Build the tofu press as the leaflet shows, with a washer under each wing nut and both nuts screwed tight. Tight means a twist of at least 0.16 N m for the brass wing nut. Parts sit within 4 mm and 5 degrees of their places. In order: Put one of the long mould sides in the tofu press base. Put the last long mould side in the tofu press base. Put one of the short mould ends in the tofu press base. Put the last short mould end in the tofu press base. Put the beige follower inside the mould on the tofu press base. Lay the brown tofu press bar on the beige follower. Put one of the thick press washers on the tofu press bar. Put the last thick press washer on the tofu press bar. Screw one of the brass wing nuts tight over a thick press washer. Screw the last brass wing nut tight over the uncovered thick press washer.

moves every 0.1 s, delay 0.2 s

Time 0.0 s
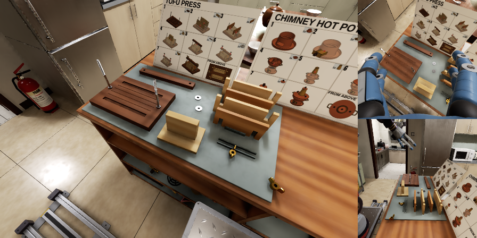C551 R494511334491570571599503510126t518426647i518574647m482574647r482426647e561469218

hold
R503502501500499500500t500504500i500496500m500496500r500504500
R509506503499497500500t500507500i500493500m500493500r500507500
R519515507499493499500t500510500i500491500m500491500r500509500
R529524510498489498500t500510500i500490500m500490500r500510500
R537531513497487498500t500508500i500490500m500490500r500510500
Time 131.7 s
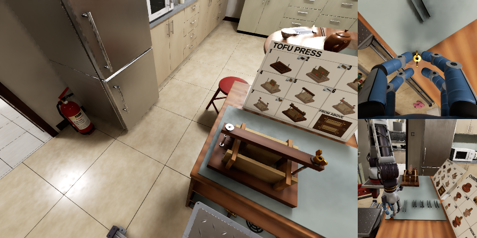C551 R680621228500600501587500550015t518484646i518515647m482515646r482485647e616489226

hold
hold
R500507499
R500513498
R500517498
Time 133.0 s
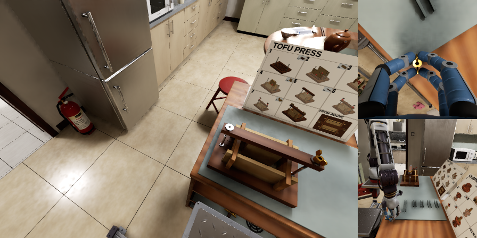C551 R680629227500600501587500550002t518490646i518508647m482509647r482491647e621493226

Rt500512494i500480489m500480490r500520489
R500499500t501520488i500471481m500470482r500530481
R500492500t501521488i500470481m500469481r500531480
R500483500i500471481m500470481
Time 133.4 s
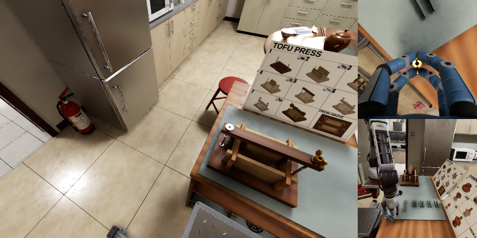C551 R680629227500600501587500550000t518492646i518506646m482507646r482493646e621493226

R500469500t500520489
R500457500
R500447500500499500500
R499444501
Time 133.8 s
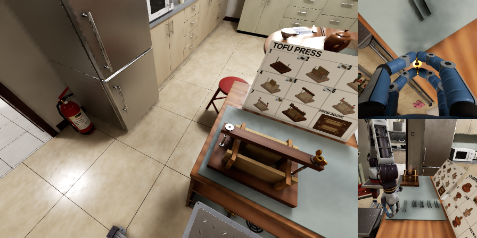C551 R680617227500600501587499550000t518492646i518506646m482507646r482493646e614487226

R493444505500497500500
R485449511500494500500
R473461519500489500500
R462475527500485501500
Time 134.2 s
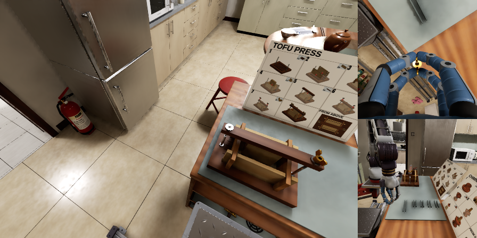C551 R678597229501600501585499552000t518492646i518506646m482507646r482493646e603481226

R455487531500483501500
R453494533500482501500
R453497533500481500500
R453497533500481500500
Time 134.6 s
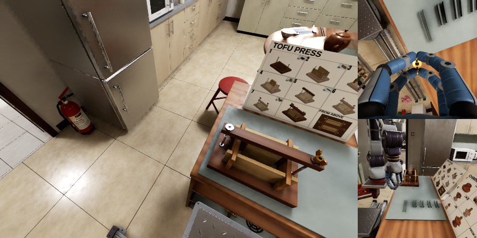C551 R660587241500600500570500572000t518492646i518506646m482507646r482493646e582472230

R453496533500481500500
R452496533500481501500
R452496533501481501500
R453497533501482501500
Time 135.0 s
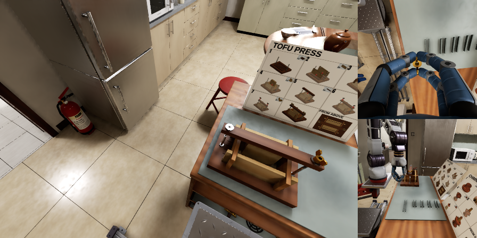C551 R643586253501600500551500586000t518492646i518506646m482507646r482493646e570470230

R453497533501482501500
R453497533500481501500
R453496533500481501500
R453496534501481501500
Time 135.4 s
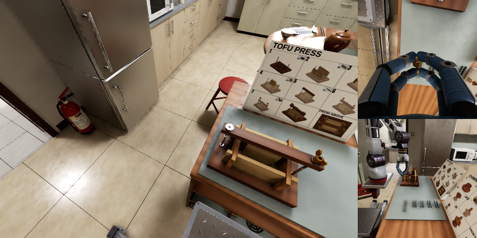C551 R623585266501600500526500596000t518492646i518506646m482507646r482493646e556469227

R453496534501481501500
R453496534501481501500
R453497534501482501500
R453496534501482501500
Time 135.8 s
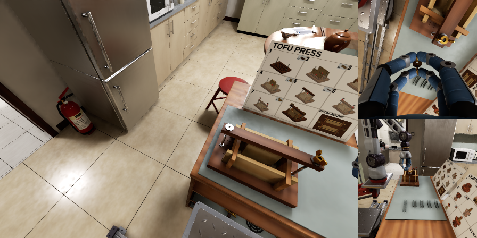C551 R603583280501600500499500600000t518492646i518506646m482507646r482493646e549469222

R453497534500481501500
R453496534500481501500
R453496535501481501500
R453496534501482501500
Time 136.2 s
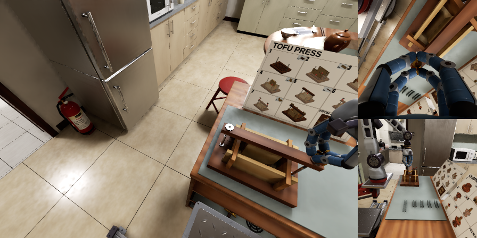C551 R583582293501600500473501596000t518492646i518506646m482507646r482493646e550469219

R453497535500482501500
R452497535500481501500
R452496535501481501500
R454498534501482501500
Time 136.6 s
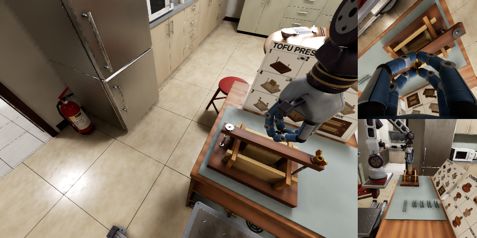C551 R561580308501600500446501584000t518492646i518506646m482507646r482493646e554469228

R461509530500484501500
R469521524500488501500
R483524514501493501500
R494519506
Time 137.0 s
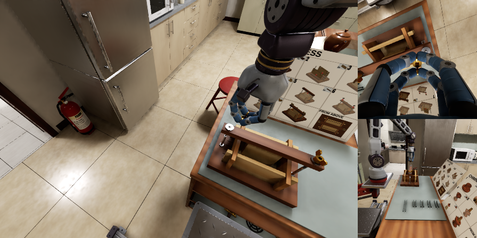C551 R546582318501600500429501571000t518492646i518506646m482507646r482493646e553469237

R500512501
R500506500500500501500
R500502500
hold
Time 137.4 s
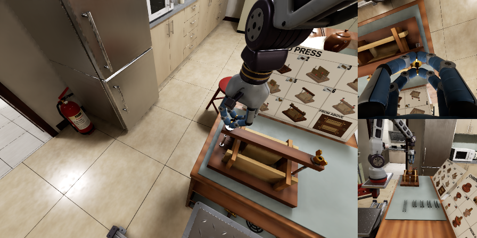C551 R543589321500600501427500568000t518492646i518506646m482507646r482493646e552470245

hold
hold
R499503500
R498505501
R499506501
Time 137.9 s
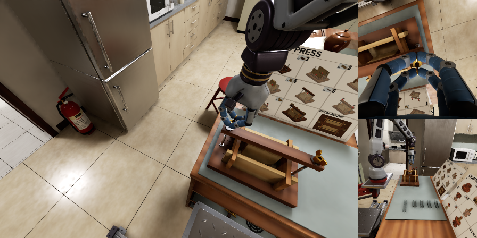C551 R543590321500600501427499568000t518492646i518506646m482507646r482493646e552470245

R499505500
R500505500
R500503500
R500502500
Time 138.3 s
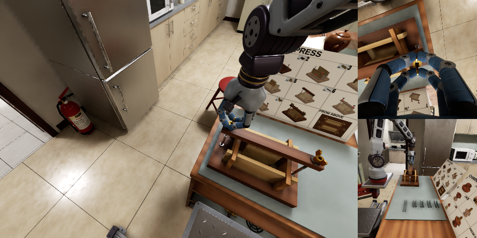C551 R542592321500600500427499568000t518492646i518506646m482507646r482493646e551471247

R500502500500504500500
R500502500500523500500
R500502500500543500500
R500502501500554500500
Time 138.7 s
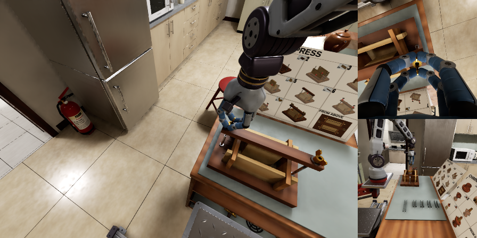C551 R542592321500600501435499576000t518492646i518506646m482507646r482493646e551471247

R500502500500557500500
R501502500500558500500t500520488i501472482m501471482r501530481
R501502500500558501500
R501502500500558501500
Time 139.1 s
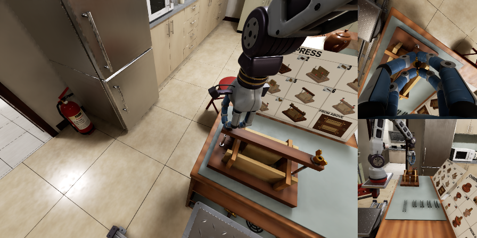C551 R542592321500600501497499600000t518492646i518506646m482507646r482493646e551471247

R501502500500558500500
R500502500500558500500
R500502500500558500500
R501502499500558500500
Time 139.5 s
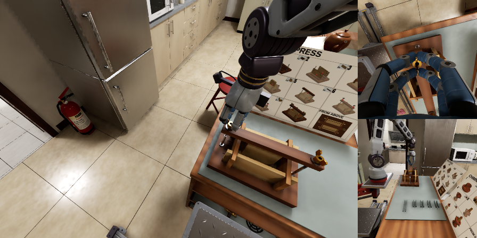C551 R542592321500600501571499571000t518492645i518506646m482507646r482493646e551471247

R501502499500557500500
R500502499500557500500
R500502499500558500500
R500502499500558500500
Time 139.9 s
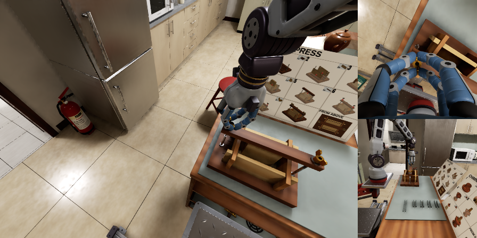C551 R542592321500600500600500498000t518492645i518506646m482507646r482493646e551471247

R500502499500558500500
R500502499500558500500
R500502499500554500500
R500502499500535500500
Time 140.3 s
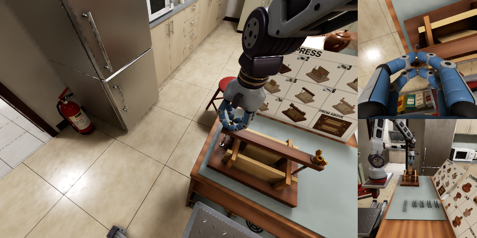C551 R542592321500600500559500419000t518492645i518506646m482507646r482493646e551471248

hold
R499502500500503500500
hold
hold
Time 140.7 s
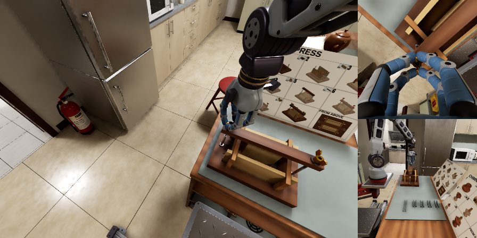C551 R542592321500600500532500405000t518492645i518506646m482507646r482493646e551471247

R500502500500499500500t500515492i501478488m501477487r501523487
R500500500500497500500t500505498i500492497m500492497r500508497
R499491500500491500500t500499500i500499500m500500501r500501500
R499482500500482500500i500500499m500501500r500500499
R499483500500466500500t500499499i500500499r500500499
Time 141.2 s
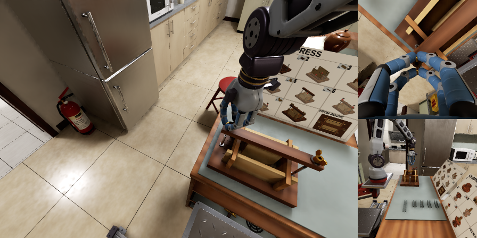C551 R542592321500600500534500406000t518491646i518507647m482508646r482492647e551471247

R500492500500452500500t500499500i500500499m500501499
R500499500500444500500t500497501i500506501m500504500r500495501
R500500500500443500500m500504500
R500500501500443500500
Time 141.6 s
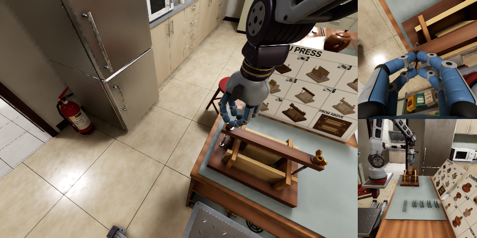C551 R542587321500600500577500437001t518490645i518507646m482509646r482492646e552470244

R500500500500443500500r500498500
R500500500500443500500m500501501
R500500500500443500500
R500500500500443500500t500499500m500501500
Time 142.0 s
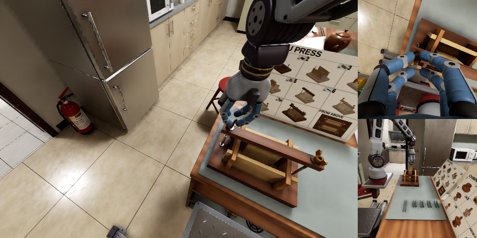C551 R542587321500600500600500503008t518488646i518512647m482512646r482488647e552470244

R500500500500443500500
R500500500500443500500
R500500500500442500500
R500500500500442500500
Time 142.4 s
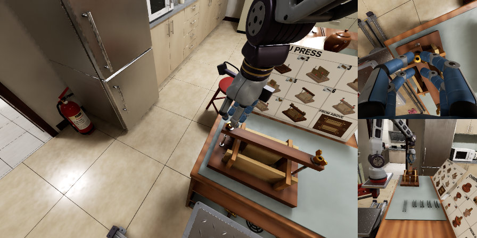C551 R542587321500600500567500574009t518487646i518513647m482513646r482487647e552470244

R500500500500443500500
R500500500500443500500
R500500500500443500500
R500500500500443500500
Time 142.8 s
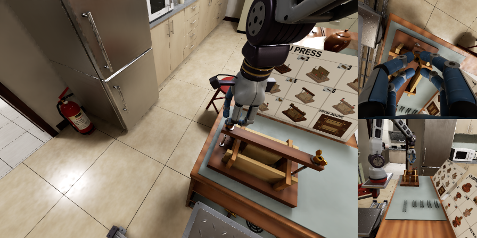C551 R542587321500600501482499598009t518487646i518513647m482513646r482487647e552470244

R500500500500443500500
R500500500500443500500
R500502500500445500500
R500511500500457500500
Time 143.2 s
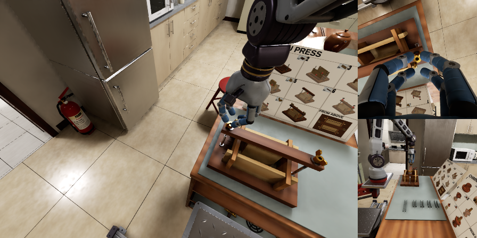C551 R542587321499600501422499562009t518487646i518513647m482513646r482487647e552470244

R500519500500472500500
R500516500500486500500
Ri500501500
hold
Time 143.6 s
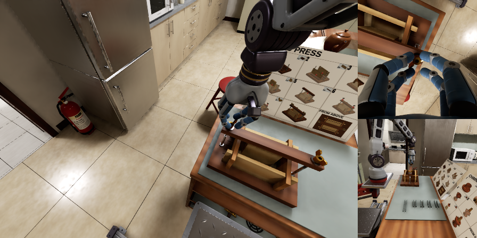C551 R542592321499600500400499503009t518487646i518512647m482513646r482487647e551471247

hold
hold
R500500500500522500500
R500500500500545500500
R500500500500556500500
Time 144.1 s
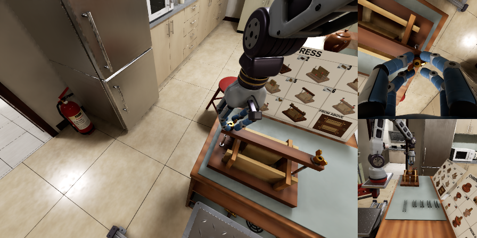C551 R542593321499600500400499503010t518487646i518513647m482513646r482487647e551471247

R500500500499556500500
R500500500499556500500
R500500500500556500500
R500500500500556500500
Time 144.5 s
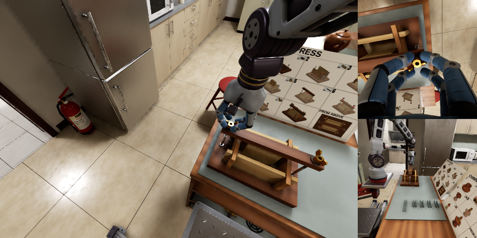C551 R542593321499600500431500572010t518487646i518513647m482513646r482487647e551471248

R500500500500556500500
R500500500500556500500r500499500
R500500499500556500500
R500500500500556500500
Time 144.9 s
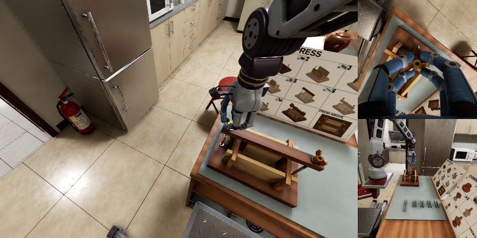C551 R542593321500600500494500600010t518487646i518513647m482513646r482487647e551471248

R500500500500556500500
R499500500500556500500
R499500500500556500500
R500500500500556500500
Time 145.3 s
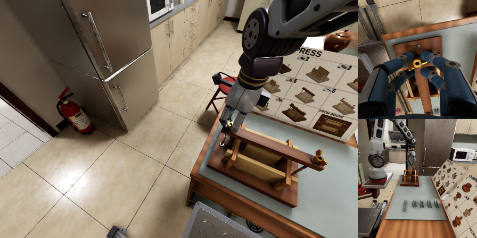C551 R542593321500600500567500574010t518487646i518513647m482513646r482487646e551471248

R500500500500556500500
R500500500500556500500
R500500500500556499500i500499499
R500500500500556499500
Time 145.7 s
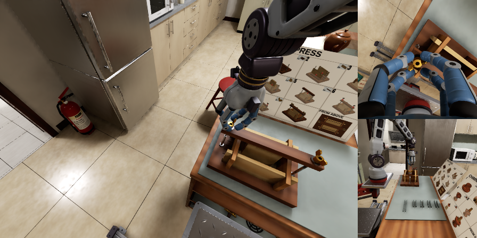C551 R542593321500600500600500494010t518487646i518513647m482513646r482487646e551471248

R500500500500556500500r500499501
R500500500500556500500i500499500
R500498500500552500500
R500489500500526500500
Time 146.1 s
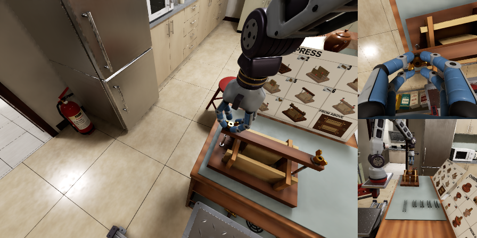C551 R542593321500600500573500432010t518487646i518513646m482513646r482487647e551471248

R501480500500496500500
R501483500500470500500
R500493501500455500500i500501500r500501499
R500499501500448500500
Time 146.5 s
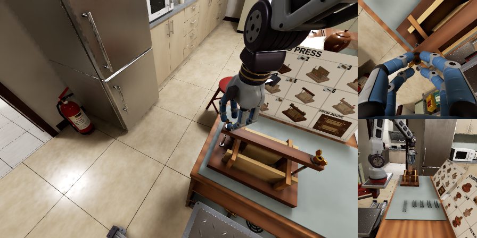C551 R542589321500600500542500409009t518487646i518512646m482513646r482486647e551470245

R500500500500447500500
R500500500500447500500
R500501500500447500500
R500500500500447500500
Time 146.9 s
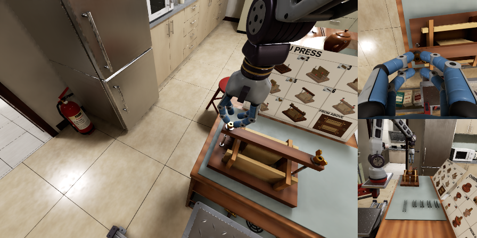C551 R542587321500600500590500456010t518487646i518513646m482513646r482487646e552470244

R500500500500447500500
R500500500500447500500
R500500500500447500500
R500500500500447500500
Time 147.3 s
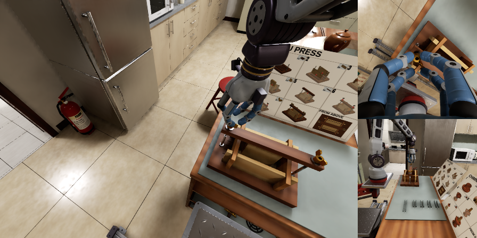C551 R542587321500600500595500530010t518487646i518513646m482513646r482487646e552470244

R500500500500447500500
R500500500500447500500
R500500500500447500500
R500500500500447500500
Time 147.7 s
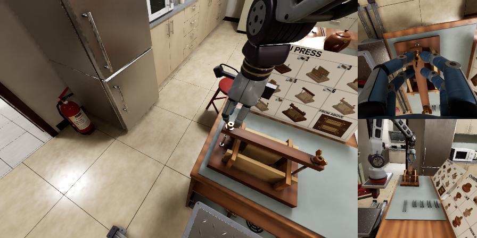C551 R542587321500600501549499587010t518487646i518513646m482513646r482487646e552470244

R500502500500449500500
R500511500500460500500
R500519500500473500500
R500515500500486500500
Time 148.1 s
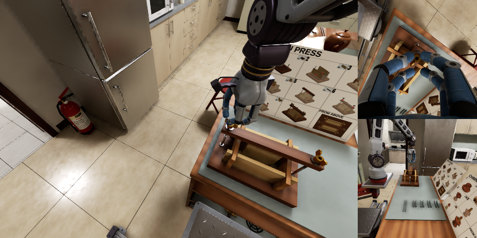C551 R542587321500600501477499597010t518487646i518513646m482513646r482487646e552470244

hold
hold
R500500500500523500500
R500500500500546500500
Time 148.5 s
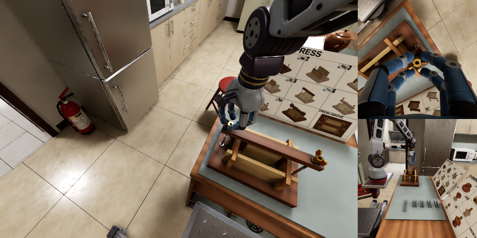C551 R542592321499600501453499588010t518487646i518513646m482513646r482487646e551471247

R500501500500558500500
R500500500500558500500
R500500500500558500500
R500500500500558500500i500500501
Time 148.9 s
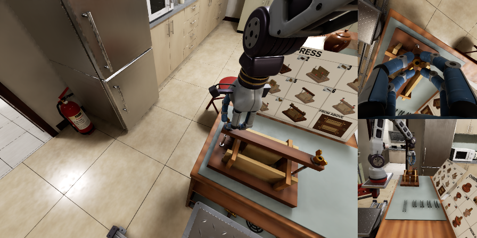C551 R542592321500600501513499599009t518487646i518513646m482513646r482487646e551471247

R500501500500558500500
R500500500500558500500
R500500500500559500500
R500500500500559500500i500501500
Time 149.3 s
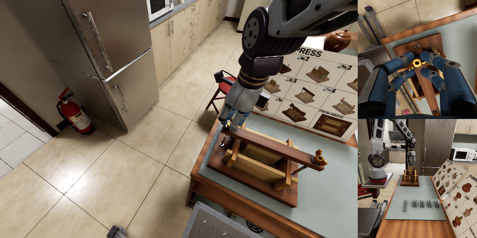C551 R542592321500600500582500558009t518487646i518513647m482513646r482487646e551471247

R500501500500558500500
R500500500500558500500r500499501
R500500500500558500500
R500500500500558500500
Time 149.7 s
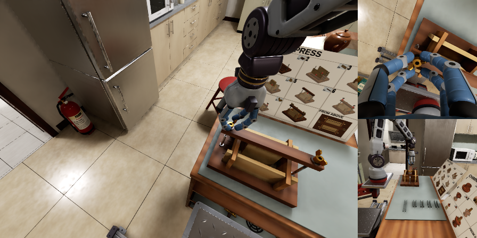C551 R542592321500600500599500489010t518487646i518513647m482513646r482487646e551471248

R500501500500558500500
R500499500500553500500
R500490500500528500500
R500481500500497500500
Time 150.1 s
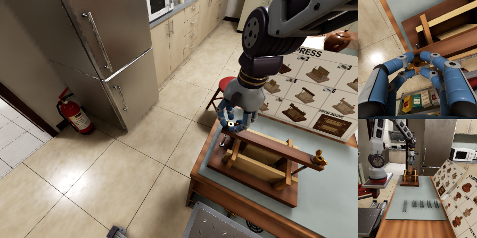C551 R542592321500600500559500420010t518487646i518513647m482513646r482487647e551471248

R500484500500470500500
R500494500500455500500r500500499
R500500500500448500500
R500500500500447500500
